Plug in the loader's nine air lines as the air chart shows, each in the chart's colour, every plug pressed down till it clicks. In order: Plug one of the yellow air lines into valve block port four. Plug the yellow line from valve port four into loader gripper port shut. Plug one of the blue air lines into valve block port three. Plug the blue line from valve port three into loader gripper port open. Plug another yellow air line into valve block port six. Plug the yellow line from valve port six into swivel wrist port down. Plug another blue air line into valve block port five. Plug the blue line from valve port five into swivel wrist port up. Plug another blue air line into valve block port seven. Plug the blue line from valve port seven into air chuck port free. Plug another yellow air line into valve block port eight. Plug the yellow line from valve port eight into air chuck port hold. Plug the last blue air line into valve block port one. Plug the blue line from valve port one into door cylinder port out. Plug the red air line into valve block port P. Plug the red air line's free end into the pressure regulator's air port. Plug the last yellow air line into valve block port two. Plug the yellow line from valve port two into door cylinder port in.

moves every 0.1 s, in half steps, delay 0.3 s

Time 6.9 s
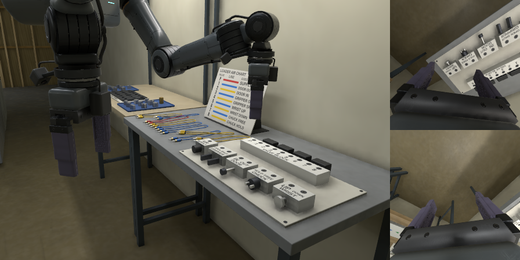C518 R453557365500600500522500597094e402454326 L540553438500600500522500597094e478525498

R502536500e496542501 L500536500e502540500
R500542500e502540500 L502542500e500542500
R500542502e500542500 L502542500e500542500
R500542500e498544500 L500542500e500542500
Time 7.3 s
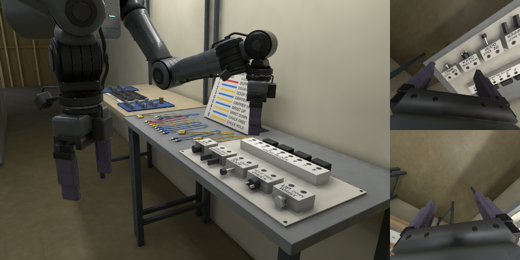C518 R453567365500600500523500597094e402463326 L540563438500600500522500597094e478534498

R500538500e496546501 L500536500e500540500
R500528500e490548500 L500528500e502538500
R500514500e490532500 L500514500e504524499
R500504500
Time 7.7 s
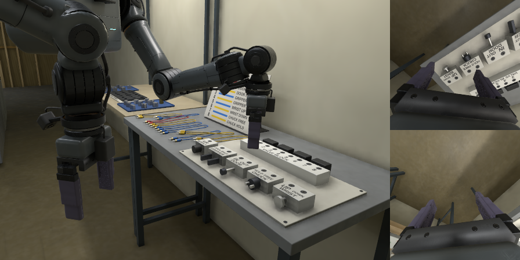C518 R453576365500600500522500597094e402472326 L540572438500600500522500597094e478543497

hold
hold
hold
hold
